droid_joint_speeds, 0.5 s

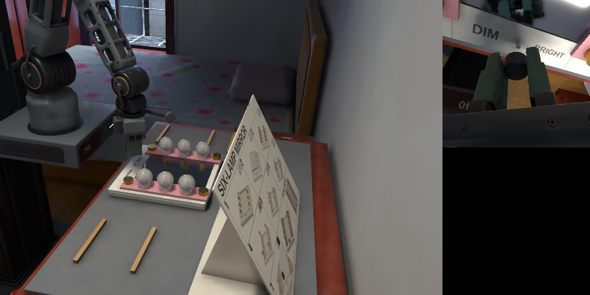R joints 17 11 139 0 31 132, 341 -89 84, -1 0 -100, 51 -86 -1, 23. Torso joints 440. Base. Camera 716 -966 599, -13 87 -47, 98 18 6

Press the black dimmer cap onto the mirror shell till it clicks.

[0.01, 0.06, 0.00, 0.00, -0.06, -0.01, 0.85, 0.000, 0.000, 0.000, 0.000]
